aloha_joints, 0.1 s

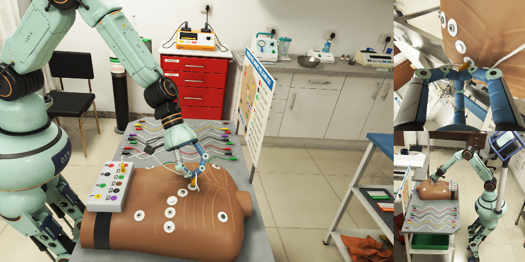R joints 16 31 104 -83 22 -9, 570 -269 159, 42 -53 -74, 45 83 -34, 0, tips 0 -10 133, 7 3 131, -5 3 133. Torso joints 303. Base. Camera 538 -828 631, 5 86 -50, 100 -2 6
[0.277, 0.541, 1.821, -1.440, 0.390, -0.161, 0.00, 0.000, -0.010, 0.133, 0.007, 0.003, 0.131, -0.005, 0.003, 0.133, 0.303, 0.000, 0.000, 0.000]

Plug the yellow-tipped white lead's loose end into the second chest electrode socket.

[0.280, 0.557, 1.816, -1.459, 0.386, -0.141, 0.00, 0.000, -0.001, 0.127, -0.002, -0.001, 0.124, 0.006, -0.004, 0.123, 0.303, 0.000, 0.000, 0.000]
